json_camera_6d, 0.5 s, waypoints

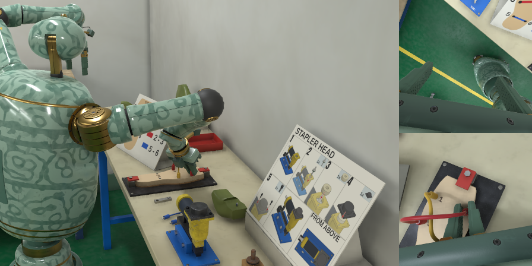R -26 134 1981, 30 63 72, 82 21 -53, 11. L -484 -252 2192, -1 94 35, 66 27 -70, 110. Base. Camera 861, 1 -94 -35
{"right": {"position": [-0.026, 0.134, 1.981], "rotation": [0.479, -0.749, 0.458, 0.825, 0.206, -0.527], "gripper": 0.011}, "left": {"position": [-0.484, -0.252, 2.192], "rotation": [0.748, -0.221, 0.625, 0.663, 0.267, -0.699], "gripper": 0.110}, "base": [0.000, 0.000, 0.000]}

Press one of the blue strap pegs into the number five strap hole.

{"right": {"position": [-0.028, 0.129, 1.976], "rotation": [0.490, -0.725, 0.483, 0.825, 0.207, -0.527], "gripper": 0.026}, "left": {"position": [-0.484, -0.251, 2.192], "rotation": [0.748, -0.221, 0.626, 0.663, 0.267, -0.699], "gripper": 0.110}, "base": [0.000, 0.000, 0.000]}
